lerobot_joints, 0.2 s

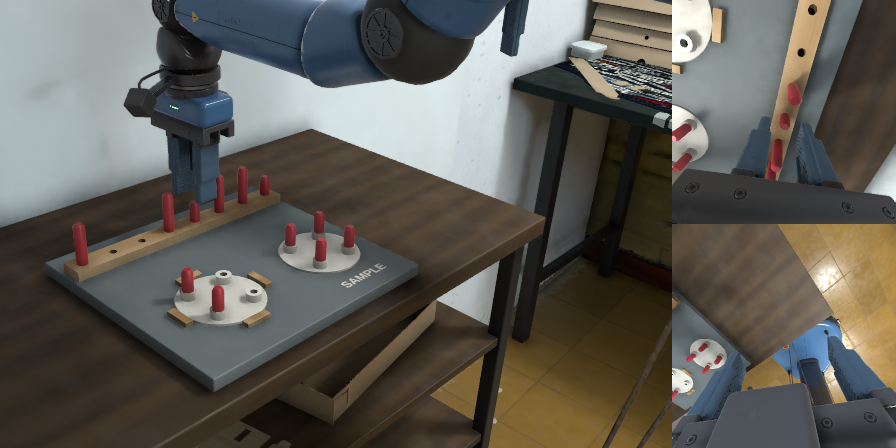R joints -34 34 81 0 -114 34, 525 83 239, 0 0 -100, 0 -100 0, 94. L joints 27 26 64 0 -90 -87, 535 446 77, 0 0 -100, 86 50 0, 30. Torso joints 832. Base. Camera -366 613 493, 83 -33 -45, -34 -94 5
{"right_j1.pos": -33.9, "right_j2.pos": 33.6, "right_j3.pos": 80.8, "right_j4.pos": 0.0, "right_j5.pos": -114.3, "right_j6.pos": 33.9, "right_grip.pos": 100, "left_j1.pos": 26.9, "left_j2.pos": 26.1, "left_j3.pos": 64.0, "left_j4.pos": 0.2, "left_j5.pos": -90.2, "left_j6.pos": -86.8, "left_grip.pos": 32, "t1.pos": 832.4, "forward.pos": 0.0, "left.pos": 0.0, "turn_left.pos": 0.0}

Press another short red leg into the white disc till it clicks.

{"right_j1.pos": -33.9, "right_j2.pos": 33.6, "right_j3.pos": 80.7, "right_j4.pos": 0.0, "right_j5.pos": -114.2, "right_j6.pos": 33.9, "right_grip.pos": 100, "left_j1.pos": 27.0, "left_j2.pos": 26.4, "left_j3.pos": 61.8, "left_j4.pos": 0.2, "left_j5.pos": -88.2, "left_j6.pos": -86.9, "left_grip.pos": 32, "t1.pos": 832.4, "forward.pos": 0.0, "left.pos": 0.0, "turn_left.pos": 0.0}
